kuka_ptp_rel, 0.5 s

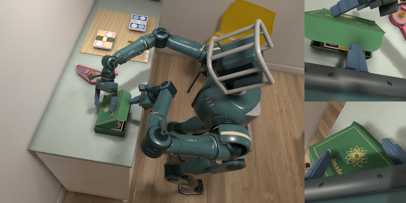R joints 91 23 -91 69 -55 56 -11, 576 20 111, 5 71 -70, 74 -50 -46, 110. L joints 112 15 -104 123 -123 85 109, 446 -1 142, 74 -4 -67, -6 -100 0, 0. Torso joints 281. Camera 382 624 1103, -3 -55 -83, -99 -8 9

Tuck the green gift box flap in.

R: PTP_REL {A1 -2.18, A2 0.14, A3 -0.45, A4 0.31, A5 -0.80, A6 -1.75, A7 -1.11}
R: GRIP(109.8)
L: PTP_REL {A1 -4.43, A2 -2.11, A3 -4.65, A4 1.28, A5 -6.56, A6 0.74, A7 5.00}
L: GRIP(0.2)
SET_torso({t1 -0.8})
